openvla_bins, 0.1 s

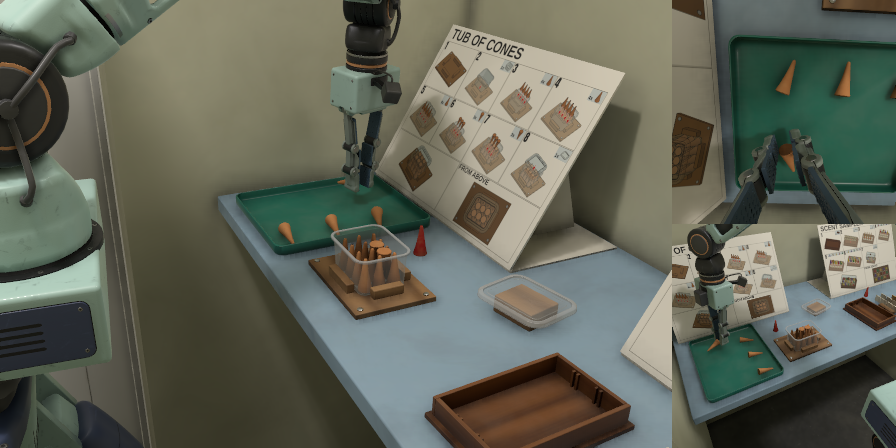R 39 -79 1175, -4 89 46, -75 27 -60, 19. Camera 476, 0 -91 -42

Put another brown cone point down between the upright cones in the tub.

127 127 113 112 137 116 31
